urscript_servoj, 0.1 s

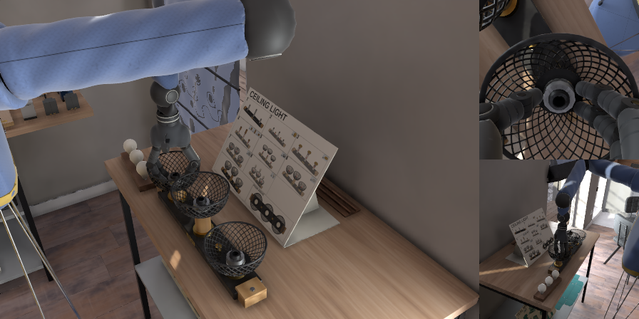R joints 98 25 -117 124 -66 -7 43, 562 -54 106, 0 0 -100, -80 60 0, 43, tips 0 -34 177, 15 31 178, -15 32 178. Torso joints 830. Base. Camera 179 -1085 877, 42 72 -55, 86 -51 -2
servoj([1.7137, 0.4319, -2.0474, 2.1656, -1.1498, -0.1256, 0.7468])
rq_move(184)
set_thumb([0.000, -0.034, 0.177])
set_index([0.015, 0.031, 0.178])
set_middle([-0.015, 0.032, 0.178])
set_torso([0.830])
set_base([0.000, 0.000, 0.0000])

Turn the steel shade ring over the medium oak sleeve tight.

servoj([1.7371, 0.4165, -2.0715, 2.1662, -1.1303, -0.1156, 0.3469])
rq_move(185)
set_thumb([0.000, -0.033, 0.177])
set_index([0.015, 0.032, 0.178])
set_torso([0.828])
set_base([0.000, 0.000, 0.0001])
